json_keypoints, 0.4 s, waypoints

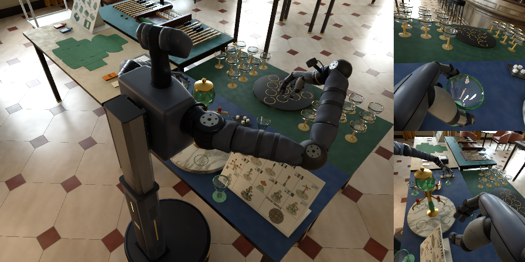R 431 -280 521, -42 27 -87, 54 84 0, 28, tips 15 25 124, 24 69 126, 7 68 125, -10 40 66, -21 39 60. L 542 462 105, 1 -77 -64, -100 -1 0, 75, tips 15 -1 125, 24 -92 125, 6 -91 125, -10 -40 67, -22 -39 60. Base. Camera -444 -698 1193, 50 52 -70, 73 -68 2
{"right": {"points": [481.5, -312.5, 624.7, 417.7, -300.7, 520.9, 443.5, -260.2, 520.8], "thumb": [14.7, 25.5, 124.3], "index": [23.6, 68.8, 125.8], "middle": [6.8, 68.2, 125.2], "ring": [-9.6, 40.3, 65.5], "little": [-21.4, 38.9, 59.9]}, "left": {"points": [540.6, 554.2, 181.9, 494.1, 462.0, 104.6, 589.1, 462.7, 104.9], "thumb": [14.8, -1.1, 124.8], "index": [23.9, -91.6, 125.5], "middle": [6.2, -90.6, 125.0], "ring": [-10.2, -40.3, 66.5], "little": [-21.7, -38.8, 60.0]}, "base": [0.0, 0.0, 0.000]}

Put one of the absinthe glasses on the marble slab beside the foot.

{"right": {"points": [479.6, -312.3, 626.6, 417.3, -300.8, 521.9, 443.4, -260.2, 522.0], "thumb": [14.6, 25.6, 124.3], "index": [24.2, 68.8, 125.8], "ring": [-9.6, 40.5, 65.0], "little": [-20.8, 39.9, 59.2]}, "left": {"points": [539.9, 553.1, 179.5, 506.4, 460.7, 102.9, 573.9, 461.1, 102.7], "thumb": [14.8, -17.9, 124.7], "index": [24.0, -84.6, 125.4], "middle": [6.1, -77.8, 125.1], "ring": [-10.2, -40.3, 66.7], "little": [-21.3, -38.8, 60.3]}, "base": [0.1, 0.0, 0.000]}
